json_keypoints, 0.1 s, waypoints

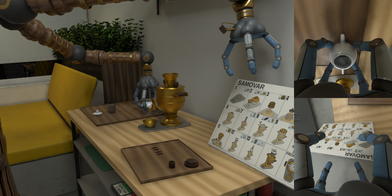R 832 -443 327, -5 -28 -96, 76 62 -22, 142, tips 0 -85 179, 77 0 179, 0 77 179, -74 0 179. L 765 266 50, 0 0 -100, 73 68 0, 92, tips 0 56 179, 55 0 179, 0 -56 178, -55 0 178. Base. Camera 38 -1150 451, 44 87 -22, 89 -46 -4
{"right": {"points": [837.1, -409.2, 442.1, 770.2, -492.8, 344.6, 893.0, -392.9, 309.6], "thumb": [0.0, -84.8, 179.5], "index": [77.1, 0.2, 179.2], "middle": [-0.1, 76.9, 179.2], "ring": [-74.4, 0.0, 178.9]}, "left": {"points": [765.2, 265.7, 169.8, 805.9, 303.8, 49.7, 724.0, 227.7, 49.9], "thumb": [0.0, 55.9, 178.7], "index": [55.1, -0.1, 178.6], "middle": [-0.1, -55.5, 178.5], "ring": [-55.0, 0.0, 178.3]}, "base": [0.0, 0.0, 0.000]}

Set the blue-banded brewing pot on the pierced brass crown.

{"right": {"points": [851.4, -419.5, 439.2, 789.4, -498.6, 339.4, 904.2, -406.4, 308.4], "thumb": [0.0, -78.5, 179.5], "index": [69.5, 0.2, 179.2], "middle": [-0.1, 69.3, 179.2], "ring": [-66.1, 0.0, 178.9]}, "left": {"points": [764.9, 265.2, 169.6, 791.8, 290.9, 49.6, 737.8, 239.7, 49.6], "thumb": [0.0, 35.7, 173.1], "index": [28.0, -0.1, 170.2], "middle": [-0.1, -28.4, 170.0], "ring": [-27.9, 0.0, 169.8]}, "base": [-0.5, -0.8, 0.000]}
